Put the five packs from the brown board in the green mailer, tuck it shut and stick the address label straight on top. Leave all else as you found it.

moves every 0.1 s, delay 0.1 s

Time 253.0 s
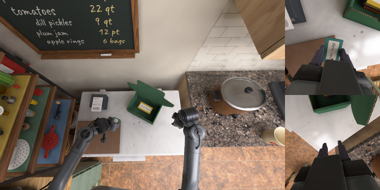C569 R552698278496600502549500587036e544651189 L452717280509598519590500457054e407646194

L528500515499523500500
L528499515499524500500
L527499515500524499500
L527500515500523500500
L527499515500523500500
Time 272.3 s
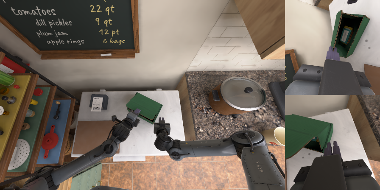C569 R533708285510576565599490496009e602623241 L493688295536567566468575442002e399645210

R519505528491479498500e524498466
R521507533490477497492e513495485
R519509536489476497500
R514510537489476497500 L500501501500500500500
R507511538489476497500 L501500502501500499500
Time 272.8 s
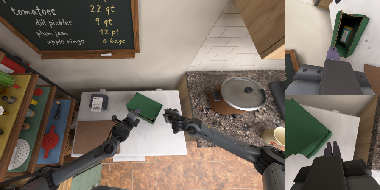C569 R543711302490586550591488540002e614620230 L493688295535567566468575442002e400645210

R500512539489476496500 L501499502502500499500
R491513537489477496500 L501498502503500498500
R483514533490479497500 L501498502503500498500
R473514527493484498500 L500499502503500498500
R464514522495489498500 L501498503504501498500
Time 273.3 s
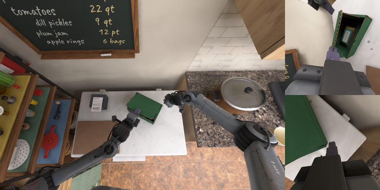C569 R541718322478594524564495577000e597618252 L494688296537563568470577444002e399645209

R461514517496492498500 L501498502504501498500
R463512515497494498500e439496520 L501498502504500498500
R469512512498495498500e437494516 L501498501504499498500
R475510507499496499500 L500499501505500497500
R482509499 L500499501506500497500
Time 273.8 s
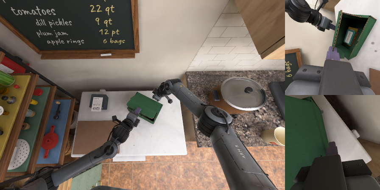C569 R521725332477596514550500587000e563617266 L494687297539558572472581449002e399645209

R490508495 L500500500506500497500
R495506495 L501501500505500497500
R497503496
L501499500
R498501498
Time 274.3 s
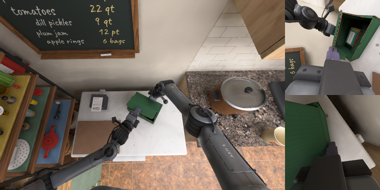C569 R516728331477597513549499587000e554618265 L494687297541551576475586456002e398645208

hold
hold
L501502501505501497500
L501504500510501494500
L500507499515500492500
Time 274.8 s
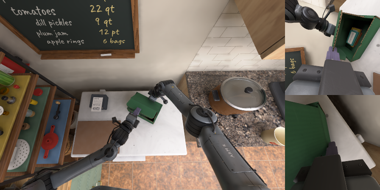C569 R516728331478597513549499587000e554618265 L494687297541550576476587456002e398645207

L500508500518500490500
R499501498 L501509501520500490500
L501510502520500490500
L502510503520500489500
L502509503519500490500
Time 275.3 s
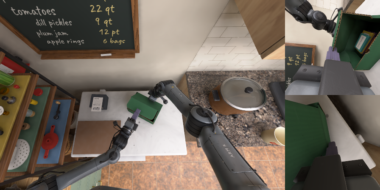C569 R515728330478597513549499587000e554618265 L494691297547515587493599487002e403646204

L502509504519499490500
L502509506520499490500
L502509506520499490500
L502509506518499491510
L503509504512499494507e555499519
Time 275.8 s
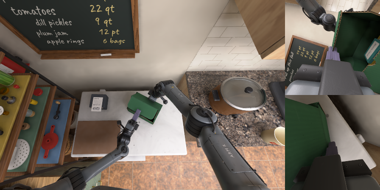C569 R515728330477597513549500587000e554618265 L495696298546468582516595528002e428652209

R500501500500500500500 L503509503505498497516e532497515
L501510502e519498512
L501509502499499501516
L501509502494500504500
L500510502488500507521
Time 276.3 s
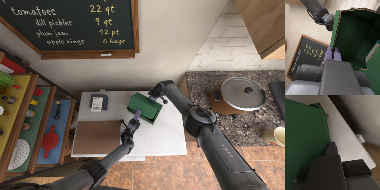C569 R515729330477597513548500588000e553618265 L496701300543455578521589539009e446652216

L499511500483499509500
L499511498481499510500
L498511497480500510500
L499510497480501511503
L499510498480500511500
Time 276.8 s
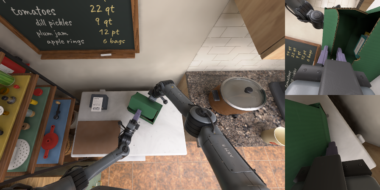C569 R515729330477597513548500588000e554618265 L496706300547488587506599510031e424652209

L499510497480500511500
L499509497480500511500
L499509497480501511500
L499509497480500510500
L499509498480500510506
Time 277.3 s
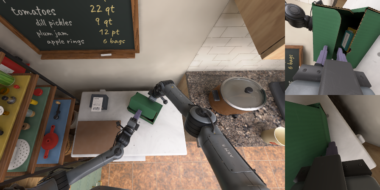C569 R515729330477597513548500588000e554618265 L495710298546530584485595473034e408648208

L498509497481500510500
L498509497483500510514
L497511496485500508500
L497511496487500507510
L497512496489500506500
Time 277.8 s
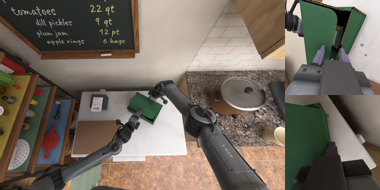C569 R515729330477597513548500588000e554618265 L493715295537563568469577445048e405647210

L498512497491499505507
L498512496493499504500
L498511497496500502506
L497511496498500501500
L497511496498499501507
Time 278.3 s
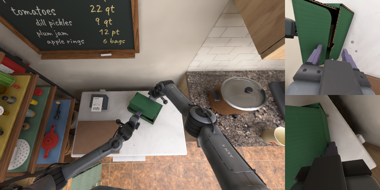C569 R515729330477597513548500587000e554618265 L492721292532575558463566434068e406648212

L497511496
L498510497500500500505
L498510497500500500500
L498509498
L499505499
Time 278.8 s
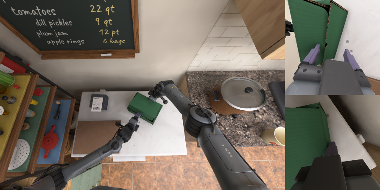C569 R515729330477597513548500587000e553618265 L490726289531576557463565433080e406648210

hold
hold
L497499496
L494497491
L493495487
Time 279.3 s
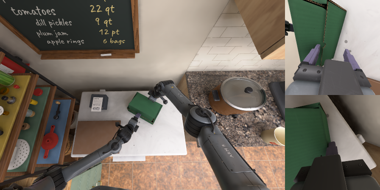C569 R515729330477597513548500587000e553618265 L490727288531576557463565433080e405648210

L493493484500500500495
L489492480
L487492476500500500491
L487491475
L488491477
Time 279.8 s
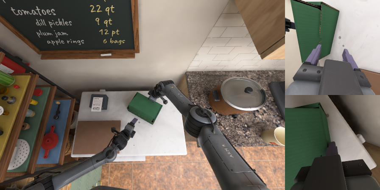C569 R515729330477597513548500587000e554618265 L484722278531576557463564433071e398644204

L491494484
L495497491
L498499496
hold
L500500500
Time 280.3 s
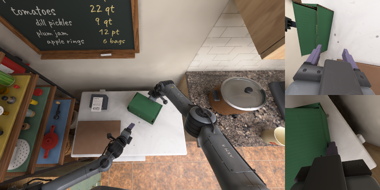C569 R515729330477597513548500587000e554618265 L480720270531576557463565433071e392640199

hold
L501500501
L502501504504500498500
L504503508510500495497
L507505512515500492500
L509505516519500490500
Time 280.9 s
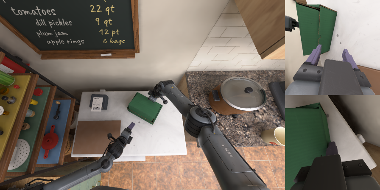C569 R515729330477597513548500587000e554618265 L481721273535568564467573440071e393641199

L509505517521500489500
L508505516521500489500
L508505516521500489500
L508504516521500488497
L508504515521500488500
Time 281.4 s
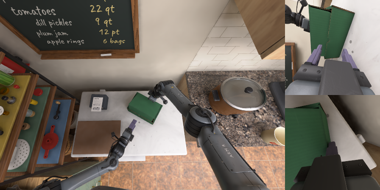C569 R515729330477597513548500587000e554618265 L486724282546530584485595474065e405647200

L508504515520500489500
L507503513518500491500
L506502511515500493500e558505520
L505503509512500494497e553500527
L508501512507500496500
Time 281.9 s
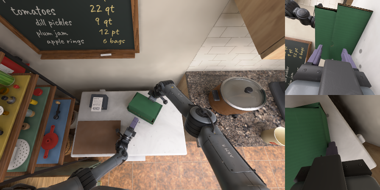C569 R515729330477597513548500587000e554618265 L490725289548491587504600508062e435653208

L511498517503500498500
L510498520
L510496520500500500494
L508490515
L505482509501500500495
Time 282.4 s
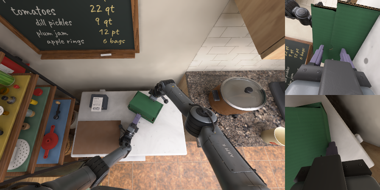C569 R517728332478597514549498587000e554617266 L494725297548488587506599511057e448651220

L501477503502500499500
L500475500503500498494
L501475500
L500476499502500498495
L499477497
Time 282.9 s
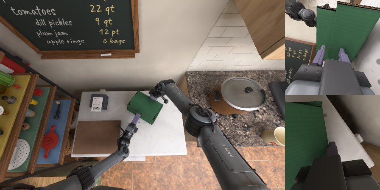C569 R517728331478597513549499587000e554617266 L493716295548488587505599511042e433653210

L498479496502500498495
L498480494
L497481493501500499495
L497483493499500500500
L497484495498500501491
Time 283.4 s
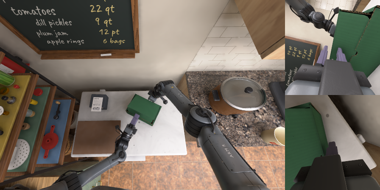C569 R515729330477597513548500587000e554618265 L492705292548487587506599512032e421651205

L499485499495500502500
L502486504493500504497
L503489504493500504500
L502493502495500502480
L501497500497500501500
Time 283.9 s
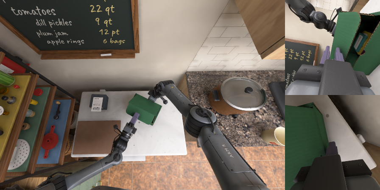C569 R515729330477597513548500587000e554618265 L492698293548498588501600502020e409648203

hold
hold
hold
hold
R499500499500499500500 L496500493502500499510
R499500498 L492500485504500498513
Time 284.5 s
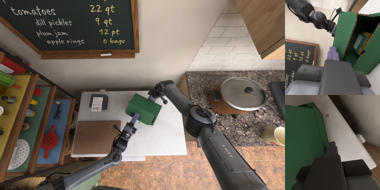C569 R515729330477597513548500587000e554618265 L492697293548500588500600500000e407648203

R498500497500499500500 L490501479506500497500
R498500497500499500500 L490502479507499496525
R498500497500499500500 L492507485510499495500
R499500497 L495512491512499494510
L499514495512499494500
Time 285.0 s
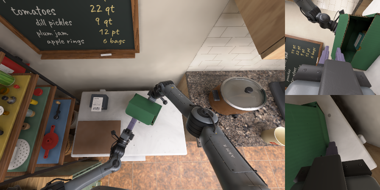C569 R514729329477597512547500588000e555618265 L487699283547486587506599512025e411648198

R500500499 L501515497511499494504
L501512498508499496500
L501507498505500497500
L499503499
hold
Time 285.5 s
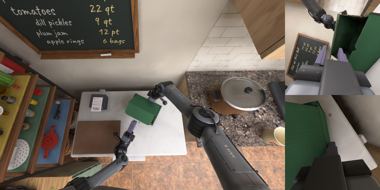C569 R514729328477597512547500588000e556618265 L487706281544467584515594529038e434652200

L500500500
hold
L501500501500500500494
L503498506
L506495512500500500486
L508493516499500501500
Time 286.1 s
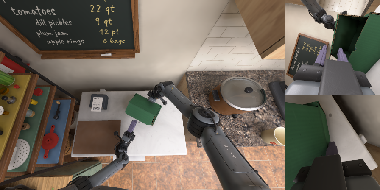C569 R514729328477597512547500588000e556618265 L487705282544466583516594530038e435652201

L508492517499500501489
L506494513
L504497508499500500500
R500500499 L502499504
hold
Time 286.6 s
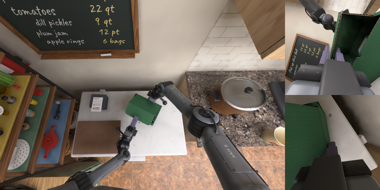C569 R514729328477597512547500588000e556618265 L491702289544468584515595529022e433652204

hold
L500500500500500500478
hold
hold
hold
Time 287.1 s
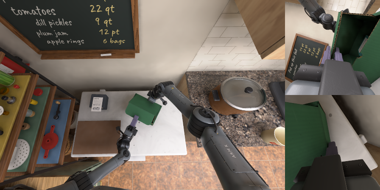C569 R514729328477597512547500588000e557618265 L491702290544468584515595528009e433652204

hold
hold
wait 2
L503494504499500501500
L505489509
L506489513504500499500
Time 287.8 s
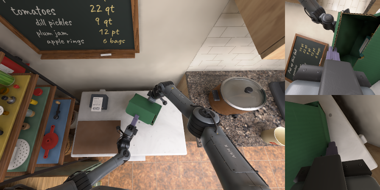C569 R514729328477597512547500588000e557618265 L492701290544469584515595528002e431652204

L506493515510500496510
L506499514510500496506
L505504508507499497514
L503508503e528496518
L502510502498499501521
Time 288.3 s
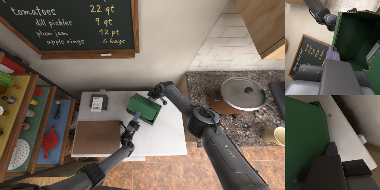C569 R514729328477597513547499588000e557618265 L494699297541454579521589540003e444652213

L501510503493500504500
L500510502489500506506
L499510500485499508500
L499510498482499509503
L498511496480500510500
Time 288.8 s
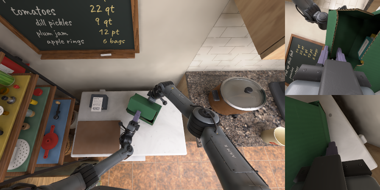C569 R514729328477597512547500589000e556618265 L495704298544474586512597523033e437653212

L499511497479500511500
L499511497479500511500
L499510497479500510500
R500500500 L499509497479501510500
L499508498480501510503
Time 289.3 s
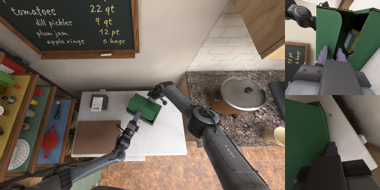C569 R514729328477597512547500589000e557618265 L494709296545514588494599488033e411650211

L499508498480500511500
L499508498480500511506
L499509497482500509500
L498509497483500508508
L497510496484500508500
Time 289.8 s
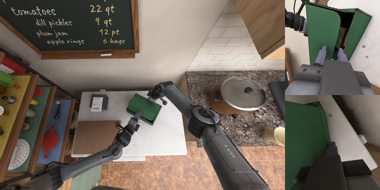C569 R514729328477597512547500588000e557618265 L493714293538556574474583451045e403647213

L497511496486500507507
L497513496489499506500
L497512496491499505507
L497511496494500503500
L497511497496500501507
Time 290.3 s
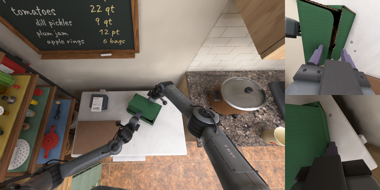C569 R514729328477597512547500588000e556618265 L492719290531574559465567434061e402646215

L497512497497499501500
L497511497499499501507
L497510496
L497510496499500500505
L498509497
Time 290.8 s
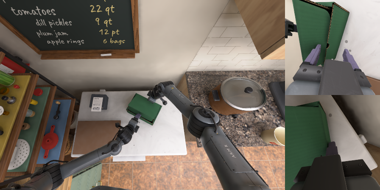C569 R514729328477597512547500588000e556618265 L490724287530576558464565433075e403647215

L498508498
L499505499500499501500
L499502500
hold
hold
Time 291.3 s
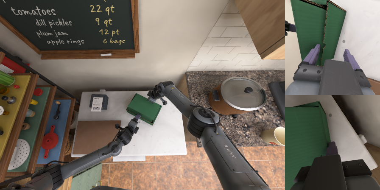C569 R514729328477597512547500589000e556618265 L489727286530576557464565433080e403647214

L497496494498500500508
L493489488497500501514
L493479488497500502500
L496469491497500502500
L499463497496500502500
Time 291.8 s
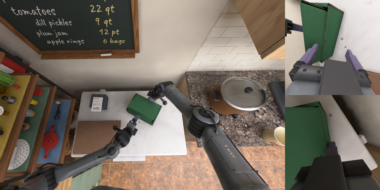C569 R514729328477597512547500589000e557618265 L487720282528579554463561430094e399645212

L503464505496500502500
L509476518
L514492527
L513508524
L508519515
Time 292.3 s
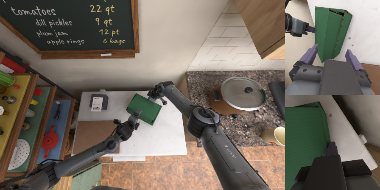C569 R514729328477597512547500588000e557618265 L491708289527582551462557428094e399645216

L502524504
L498526497
L497525494
L497524493
L498523495
